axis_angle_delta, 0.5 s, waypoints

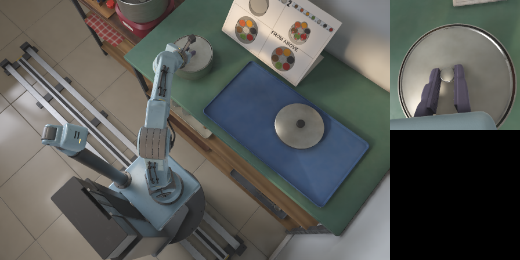R 521 232 87, 79 12 -61, 15 -99 1, 21. Base. Camera 54 -316 1166, 20 27 -94, 69 -73 -6

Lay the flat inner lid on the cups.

position: 0.0 0.0 -2.1; gripper: 0.0
base: 0.0 0.0 0.0
